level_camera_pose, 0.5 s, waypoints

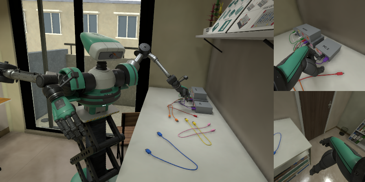R -202 353 640, 42 88 20, 40 1 -91, 96, tips 15 -12 123, 21 106 124, 4 106 125, -13 107 122, -28 104 102. L 431 461 1358, 42 86 -30, -57 0 -82, 14, tips 14 -27 124, 15 -67 126, 6 -44 74, -10 -40 66, -21 -39 60. Base. Camera 568, 2 29 96, 100 -5 0
R449588410542588520540501409096t500500500i500500500m500500500r500500500l500500500 L608615590542586470443500418014t500500500i500500500m500500500r500500500l500500500 B500500500

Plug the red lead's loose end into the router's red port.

R450588410542588521540502409096 L614627575534586463427500431014t500499500i499500500m500500499
